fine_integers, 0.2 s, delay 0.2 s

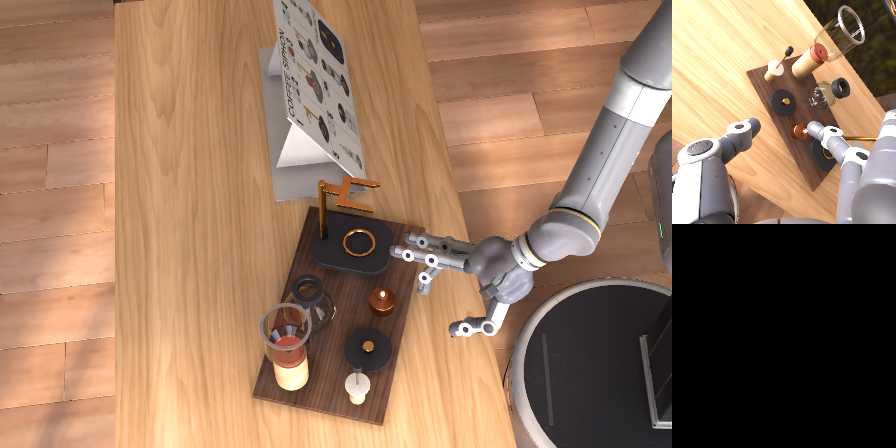R 534 219 187, 66 15 -74, 62 -65 43, 64, tips 0 -44 176, 30 125 157, 0 43 178, -30 125 157. Camera 666 989 1648, 3 -54 -84, -100 -4 -1
53403,21922,18656,24965,12186,10556,6356,0,-4423,17589,3034,12468,15701,0,4263,17800,-3034,12469,15700

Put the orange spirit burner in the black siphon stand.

55053,20353,16877,26325,7875,11054,6381,0,-4463,17594,3034,12582,15649,0,4214,17819,-3034,12583,15648
